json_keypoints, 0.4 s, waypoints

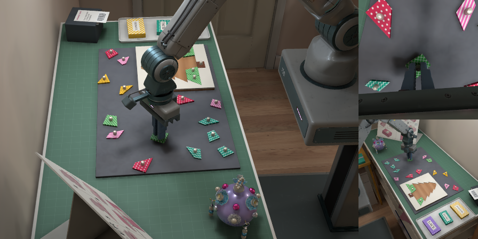R 565 187 35, 0 -1 -100, 57 -82 1, 9. Camera 600 1119 924, -7 -74 -67, -100 7 3
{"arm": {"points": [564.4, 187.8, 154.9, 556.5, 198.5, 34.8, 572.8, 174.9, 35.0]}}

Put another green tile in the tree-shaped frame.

{"arm": {"points": [558.5, 164.4, 184.5, 550.0, 173.9, 64.5, 565.2, 153.0, 64.6]}}
